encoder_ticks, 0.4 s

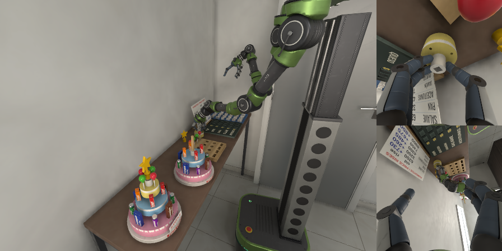R joints 57 16 131 -132 107 19, 409 -439 1262, 31 53 -79, -87 50 0, 100, tips 0 -59 146, 12 58 147, -12 58 147. L joints -38 26 52 -39 -50 -86, 599 -143 893, 18 -32 -93, 87 49 0, 20, tips 0 19 145, 12 -20 146, -12 -18 147. Torso joints 785. Base. Camera 230 1056 1514, 32 -85 -42, -94 -34 -5
2694,2224,3535,549,3271,2266,100,0,-59,146,12,58,147,-12,58,147,1615,2344,2645,1602,1479,1066,20,0,19,145,12,-20,146,-12,-18,147,785,0,0,2048

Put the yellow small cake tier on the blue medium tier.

2694,2224,3535,549,3271,2266,100,0,-60,146,12,58,147,-12,58,147,1676,2276,2884,1685,1369,925,5,0,4,140,12,-8,143,-12,-6,143,785,0,0,2048
